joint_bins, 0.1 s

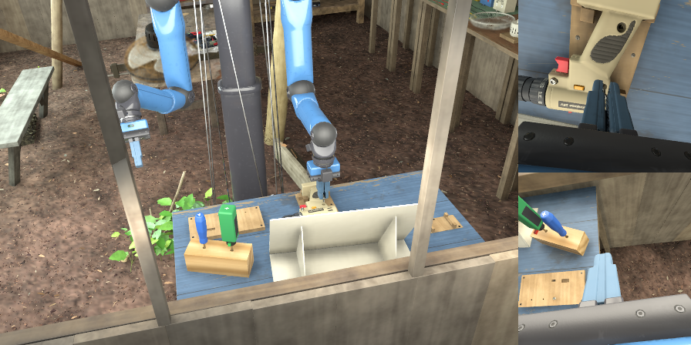R joints 26 -7 130 25 -86 149, 483 -303 1114, 68 15 -72, 21 -98 0, 0. L joints 5 2 96 0 -97 3, 445 250 914, 0 0 -100, -14 99 0, 8. Torso joints 833. Base. Camera 1677 48 1854, -83 0 -56, 5 100 -7

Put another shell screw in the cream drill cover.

128 128 128 128 128 128 0 128 128 127 128 129 128 0 128 128 128 128
